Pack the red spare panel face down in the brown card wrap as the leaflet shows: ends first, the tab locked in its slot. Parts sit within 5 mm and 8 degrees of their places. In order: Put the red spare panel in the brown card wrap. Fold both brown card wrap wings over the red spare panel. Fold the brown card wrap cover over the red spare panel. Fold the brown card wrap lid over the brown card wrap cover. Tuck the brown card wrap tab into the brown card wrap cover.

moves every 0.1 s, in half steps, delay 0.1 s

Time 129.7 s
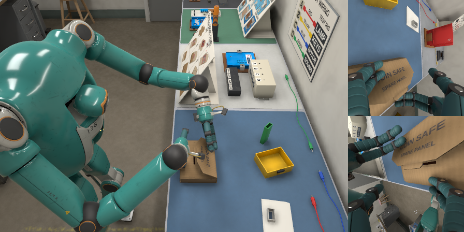C546 R507695402513570570483571432097t500443646i512555647m488557647e439682330 L531690396516562423484425436094t500557646i512444647m488448647e468676489

Ri500512498m500508498 L500504498m500497500
Lt500496500i500503500m500504500
L500508496t500488500i500512500m500512500
L500512496t500488500i500512500
Rm500507499 L502514496t500490500i500512500m500512500
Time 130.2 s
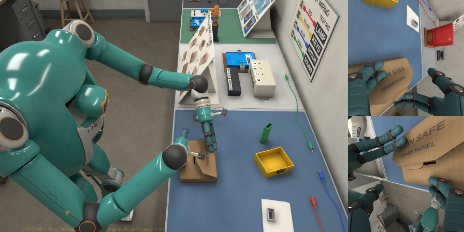C546 R507695402513570570483571432096t500443646i512555647m488557646e439682330 L531691396516562423484425436086t500553646i512448647m488452647e468676489

Ri500513498 L502516496i500512500m500512500
L502518498t500496500i500512500m500512500
Ri500513497 L502518498t500495500i500512500m500512500
Rm500506499 L504516498t500490500i500512500m500511500
Ri500514497 L504516496t500488500i500512500m500504500
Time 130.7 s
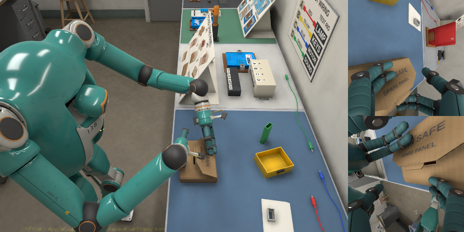C546 R507695402513570570483571432096t500443646i512555647m488557646e438683329 L531694395516562423484425436056t500542646i512467647m488472646e467677488

L506518496t500488500i500505500m500503501
Rm500506499 L506518498t500488500i500505500
L508518500t500496499i500504499m500503500
Rm500505500 L508518502t500489496i500512497m500507497
Ri500515498 L506520504t500484494i500515496m500510496
